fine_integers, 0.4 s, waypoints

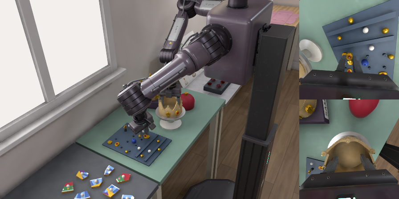R 352 8 120, 0 0 -100, -93 -38 0, 70. L 387 203 49, 7 -26 -96, 35 91 -22, 21. Base. Camera -296 1084 966, 49 -68 -54, -83 -56 -5
35166,762,11994,-26059,17540,-22,7023,38661,20343,4896,5217,29559,-3754,2074,0,0,0

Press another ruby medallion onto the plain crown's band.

35173,738,11947,-25978,17666,-3,7023,38992,16764,6786,-2355,31815,-9588,1853,-52,-1,4
